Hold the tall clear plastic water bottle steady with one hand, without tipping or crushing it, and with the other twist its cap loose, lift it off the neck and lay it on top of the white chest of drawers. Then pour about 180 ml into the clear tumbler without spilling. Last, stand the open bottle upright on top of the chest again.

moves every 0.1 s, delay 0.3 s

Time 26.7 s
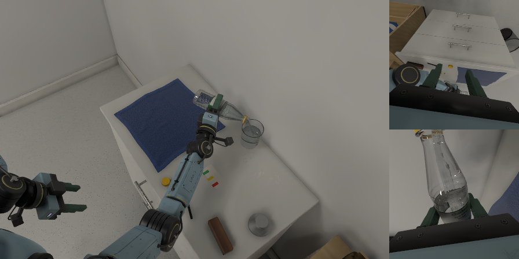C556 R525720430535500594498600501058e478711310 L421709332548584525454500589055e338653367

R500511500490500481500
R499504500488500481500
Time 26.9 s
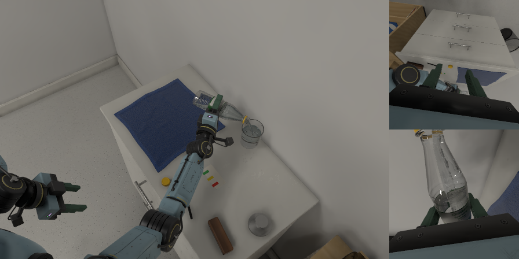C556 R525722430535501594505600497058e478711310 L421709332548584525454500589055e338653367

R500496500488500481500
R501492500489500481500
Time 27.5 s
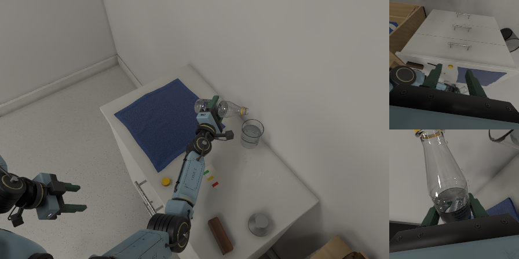C556 R526722430538509592545585473058e486708307 L421709332548584525454500589055e338653367

R500496485494500489500
R500496483492500485500
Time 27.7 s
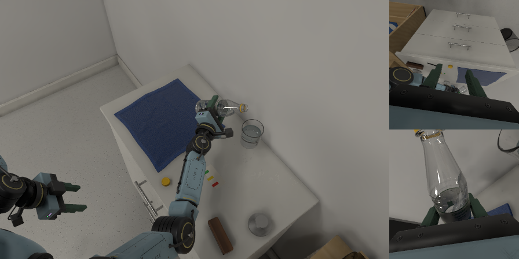C556 R526721428538510592549582471058e490708305 L421709332548584525454500589055e338653367

R501494482490500482500
R501494481489500480500
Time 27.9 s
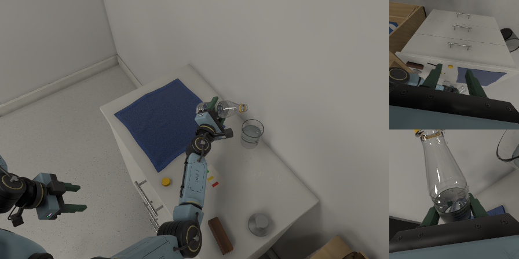C556 R526721425539511591556576467058e494707301 L421709332548584525454500589055e338653367

R501495480488500479500
R501495480488500479500
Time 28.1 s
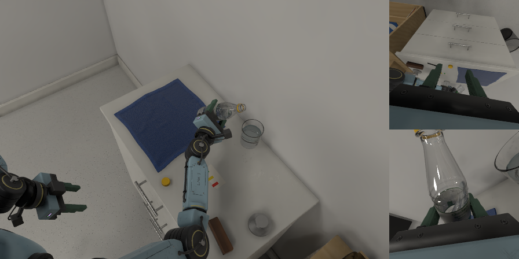C556 R526720421541513590565565461058e499705297 L421709332548584525454500589055e338653367

R502495480488500479500
R502495480488500480500
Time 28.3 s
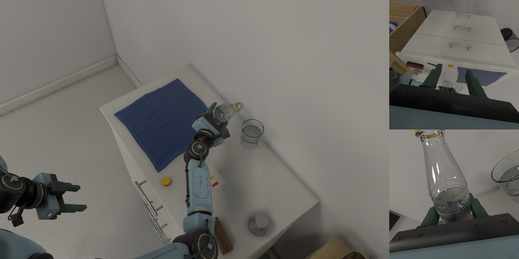C556 R526719417543515589574550456058e504703293 L421709332548584525454500589055e338653367

R501497481489500481500
R501500481491500483500
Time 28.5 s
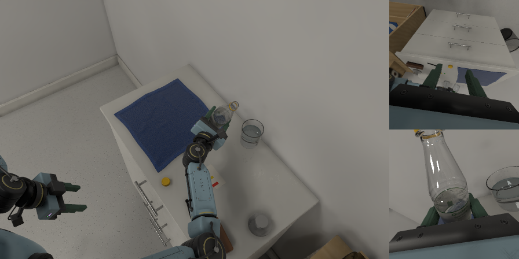C556 R526718413545516588581533452058e508700290 L421709332548584525454500589055e338653367

R501504482492500486500
R501509485495500491500
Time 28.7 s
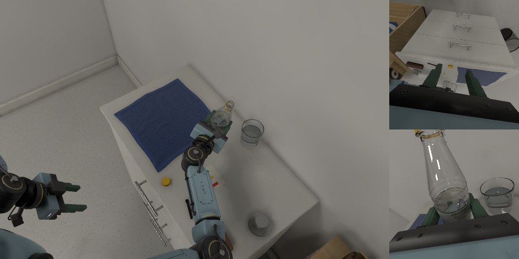C556 R526717408548517586585517450058e511698287 L421709332548584525454500589055e338653367

R501514489
R500517494
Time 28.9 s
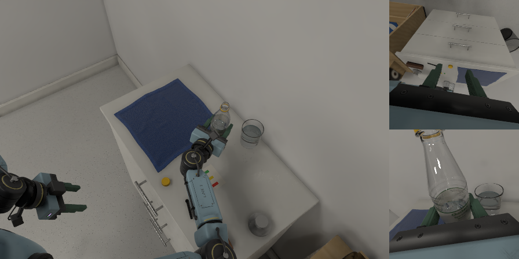C556 R526718404550518585586504449058e513696285 L421709332548584525454500589055e338653367

R500515497500500500500
R499514499
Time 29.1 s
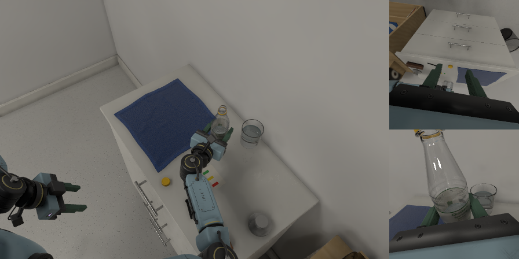C556 R527721402550517585586500449058e513697283 L421709332548584525454500589055e338653367

R499512500
R500508500
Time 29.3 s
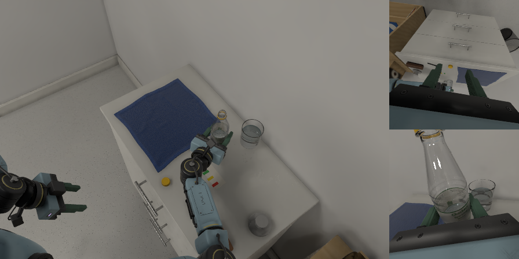C556 R527725401550517585586500449058e513698282 L421709332548584525454500589055e338653367

R500506500
R500506500
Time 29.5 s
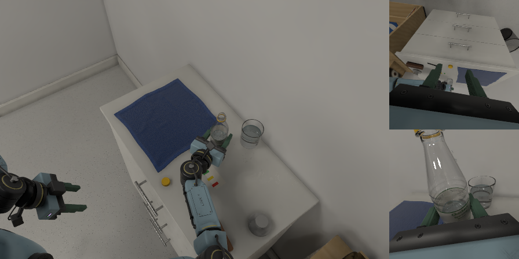C556 R526727401550517585586500449058e512700282 L421709332548584525454500589055e338653367

R500506499
hold
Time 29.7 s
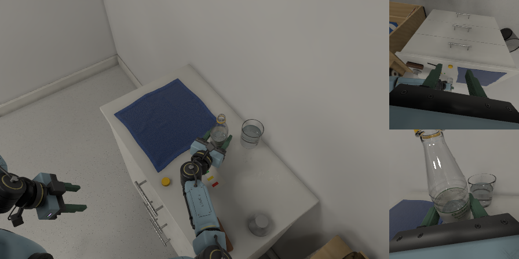C556 R526729401550517585586500449058e511700283 L421709332548584525454500589055e338653367

R500505499499500500500
hold
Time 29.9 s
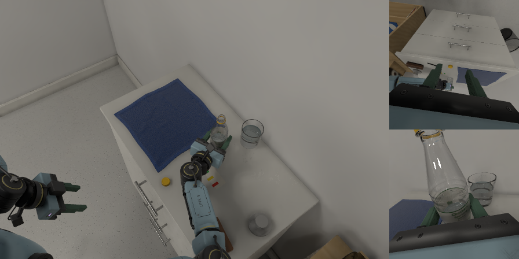C556 R527729401550517585586501449058e511701283 L421709332548584525454500589055e338653367

hold
hold
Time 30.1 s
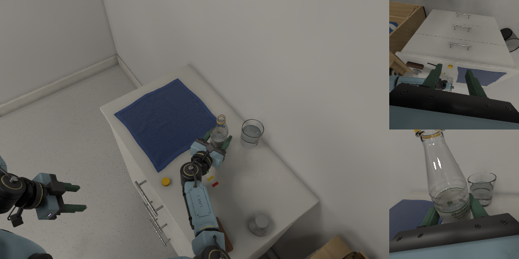C556 R527729401550517585586500449058e511701283 L421709332548584525454500589055e338653367

hold
hold
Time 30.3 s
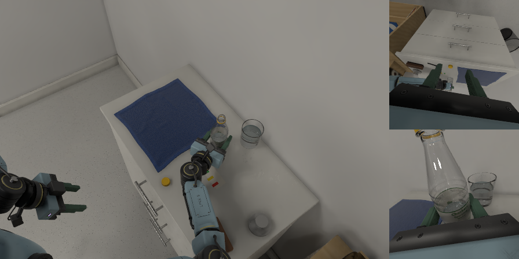C556 R527729401550517585586500449058e511701283 L421709332548584525454500589055e338653367

R500505499499500500540
R500505499499500500540
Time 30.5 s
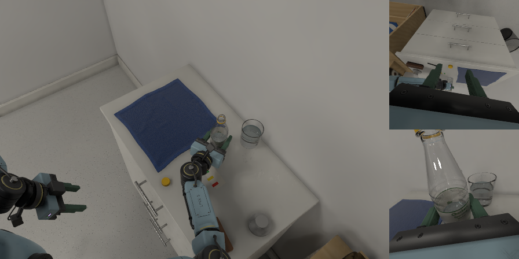C556 R527729401550517585586500449058e511701283 L421709332548584525454500589055e338653367

R500502500500500500533
hold
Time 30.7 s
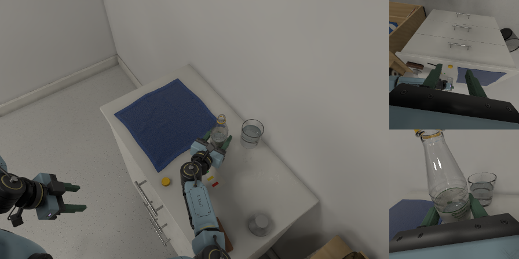C556 R527730401550518585586500449067e511701283 L421709332548584525454500589055e338653367

hold
hold
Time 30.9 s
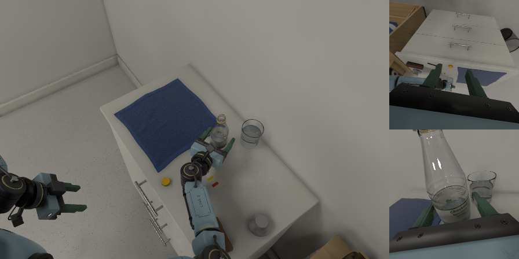C556 R527730401550518585586500449096e510701283 L421709332548584525454500589055e338653367

hold
hold
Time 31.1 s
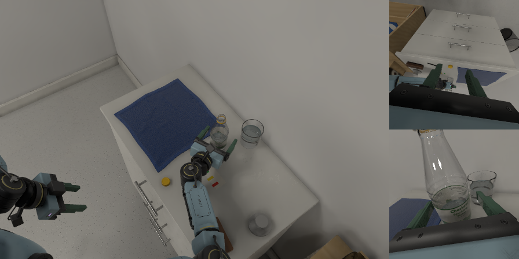C556 R526730401550518585586500449100e510701283 L421709332548584525454500589055e338653367

R499499498
R494498490
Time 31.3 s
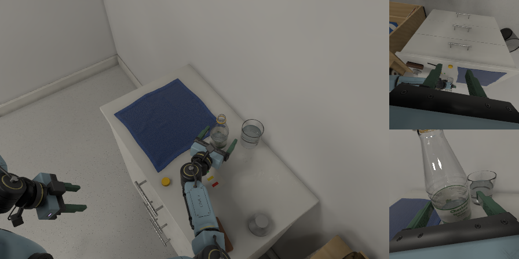C556 R527730401550518585586500449100e510701283 L421709332548584525454500589055e338653367

R488497480
R483492470
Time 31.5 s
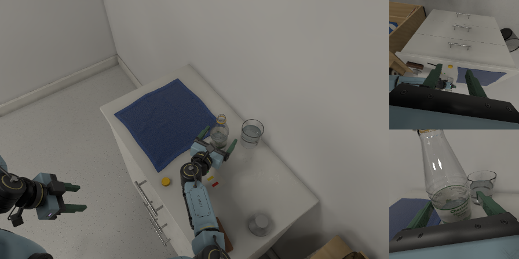C556 R526730401550518585586500449100e511701283 L421709332548584525454500589055e338653367

R479487463
R477481460
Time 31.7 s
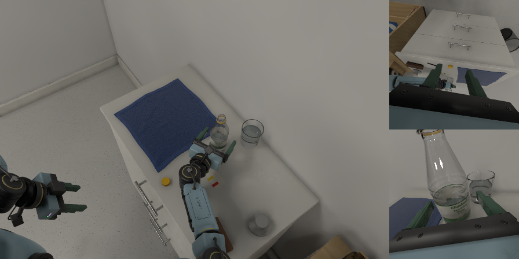C556 R524730397550518585586500449100e512700279 L421709332548584525454500589055e338653367

R478476462
R483478471500500499500
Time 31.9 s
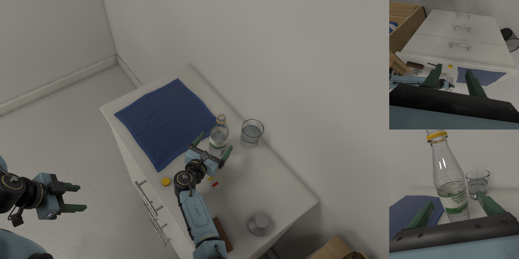C556 R519727389550518585586500449100e515698273 L421709332548584525454500589055e338653367

R488485481
R494492491
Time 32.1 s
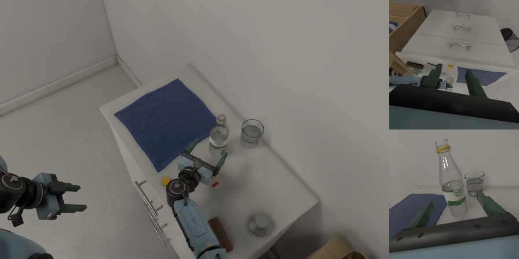C556 R514722380550518585586500449100e518695267 L421709332548584525454500589055e338653367

R499497497
hold
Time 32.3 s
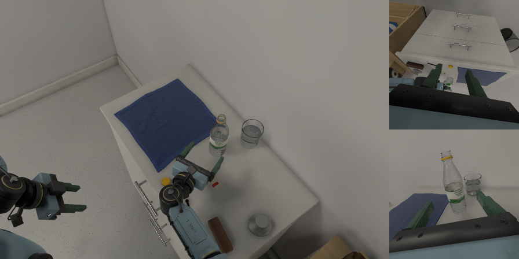C556 R511719376550518585586500449100e519692265 L421709332548584525454500589055e338653367

hold
hold
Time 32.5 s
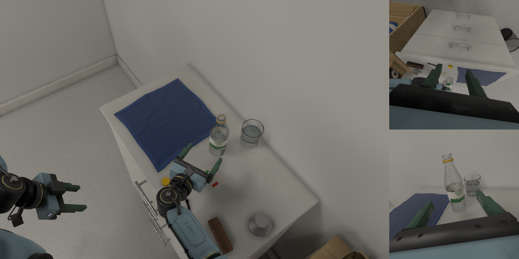C556 R511718375550518584586500449100e519692265 L421709332548584525454500589055e338653367

hold
hold
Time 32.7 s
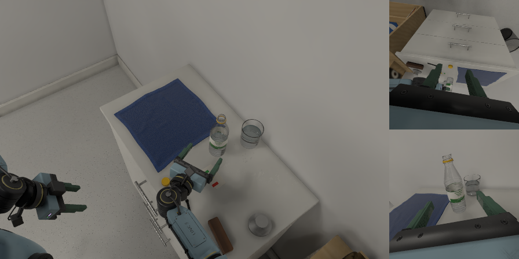C556 R511718375551518584586500449100e519692265 L421709332548584525454500589055e338653367

hold
hold
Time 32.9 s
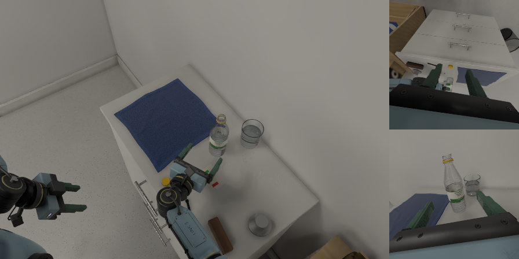C556 R511718375551518584586500449100e519692265 L421709332548584525454500589055e338653367

hold
hold
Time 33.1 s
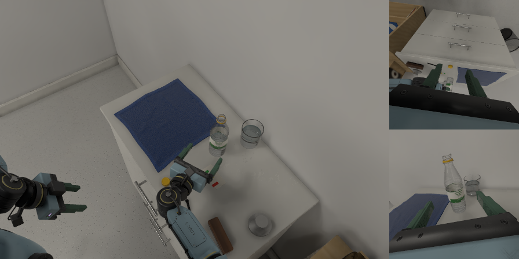C556 R511718375551518584586500449100e519692265 L421709332548584525454500589055e338653367

hold
hold
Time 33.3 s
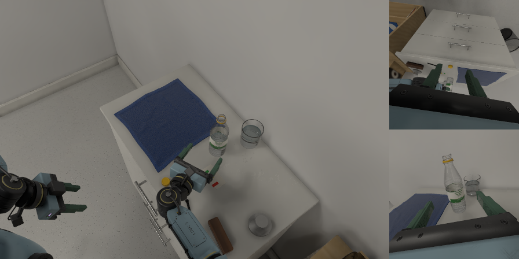C556 R511718375551518584586500449100e519692265 L421709332548584525454500589055e338653367

hold
hold
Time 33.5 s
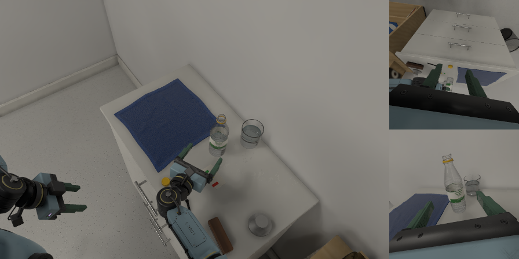C556 R511718375551518584586500449100e519692265 L421709332548584525454500589055e338653367

hold
hold
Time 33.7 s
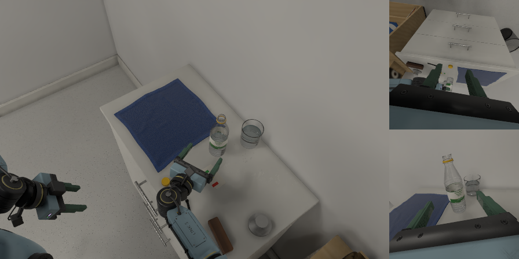C556 R511718375551518584586500449100e519692265 L421709332548584525454500589055e338653367

hold
hold
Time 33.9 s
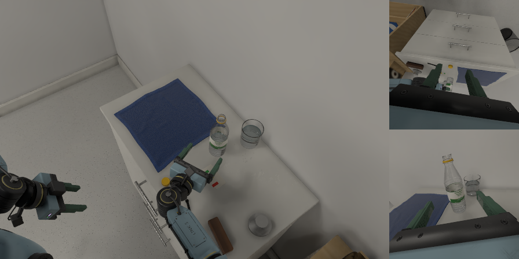C556 R511718375551518584586500449100e519692265 L421709332548584525454500589055e338653367

done
